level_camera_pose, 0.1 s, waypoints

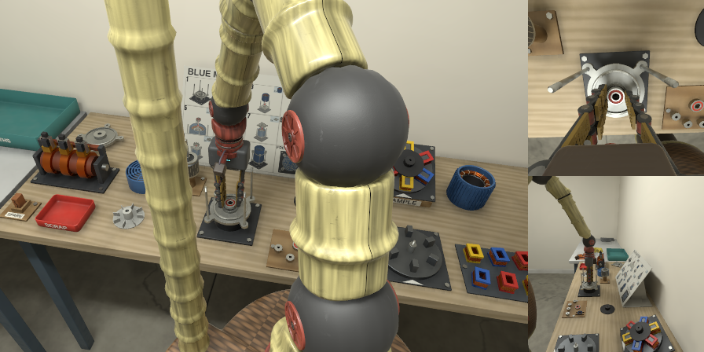R -59 725 729, 0 100 0, 99 0 -16, 30. Base. Camera 1614, 3 66 75, 100 -4 0
R485681432500600500599500484030 B500500500

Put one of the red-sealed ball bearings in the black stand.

R485683432500600500599500485019 B501499500
